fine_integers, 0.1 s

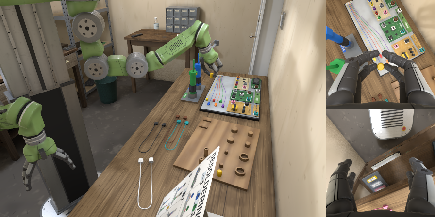R 272 -145 841, 0 0 -100, 9 100 0, 126, tips 18 -74 147, 18 74 147, -18 74 147, -18 -74 147. L 355 690 998, 4 50 -87, 100 -7 0, 5, tips 18 10 145, 18 -11 144, -18 -15 146, -18 16 146. Base. Camera 959 -232 1427, -63 58 -51, 69 72 -3
27227,-14541,84149,-1350,-31375,-23,12610,1842,-7383,14668,1842,7366,14673,-1842,7366,14673,-1842,-7365,14673,35544,69002,99798,-20020,-18638,-5379,478,1826,1011,14484,1842,-1067,14435,-1842,-1481,14616,-1842,1557,14616,0,0,0

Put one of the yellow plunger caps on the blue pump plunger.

27229,-14556,84148,-1351,-31379,-15,12610,1842,-7381,14669,1842,7362,14675,-1842,7362,14675,-1842,-7362,14675,31572,72414,101650,-19632,-18983,-5233,0,1826,286,14179,1842,-24,14023,-1842,128,14010,-1842,-41,14017,-14,8,-1
